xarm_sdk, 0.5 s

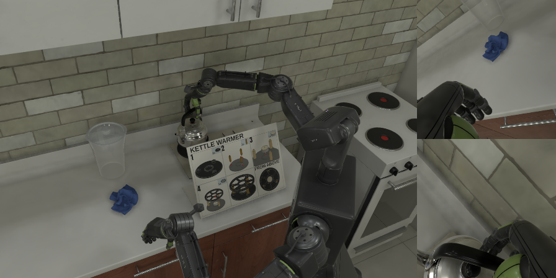R 608 -411 215, -13 15 -98, 84 -51 -19, 36, tips 15 21 124, 24 72 125, 6 72 125, -10 41 65, -22 40 59. L 491 211 130, -1 0 -100, -92 40 1, 42, tips 15 -18 124, 21 -75 126, 4 -76 125, -13 -76 122, -28 -78 109. Base. Camera 154 904 1206, 21 -75 -63, -95 -31 5
right.set_servo_cartesian([607.7, -410.7, 215.0, -169.0, -3.1, 58.1])
right.set_gripper_position(316)
right.move_thumb(15.3, 21.1, 124.2)
right.move_index(23.7, 71.8, 125.3)
right.move_middle(6.1, 71.9, 125.0)
right.move_ring(-10.1, 40.7, 65.4)
right.move_little(-21.9, 39.7, 58.9)
left.set_servo_cartesian([491.5, 211.2, 130.4, 179.5, -0.1, -113.8])
left.set_gripper_position(376)
left.move_thumb(15.1, -18.1, 124.1)
left.move_index(21.2, -75.4, 125.7)
left.move_middle(3.9, -75.6, 125.1)
left.move_ring(-12.7, -75.7, 121.9)
left.move_little(-27.6, -78.0, 109.0)
base.move(0.0, 0.0, 0.0)

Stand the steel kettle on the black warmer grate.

right.set_servo_cartesian([596.8, -406.1, 282.3, -168.9, -3.1, 58.0])
right.set_gripper_position(320)
right.move_thumb(15.4, 21.7, 124.3)
right.move_index(24.0, 71.3, 125.1)
right.move_middle(6.0, 71.2, 124.6)
right.move_ring(-10.1, 39.9, 65.7)
right.move_little(-20.9, 38.7, 59.9)
left.set_servo_cartesian([491.6, 211.0, 130.4, 179.5, -0.1, -113.8])
left.set_gripper_position(377)
left.move_thumb(15.3, -17.9, 124.1)
left.move_index(21.2, -75.5, 125.7)
left.move_little(-27.5, -77.4, 108.9)
base.move(-0.1, 0.0, 0.0)
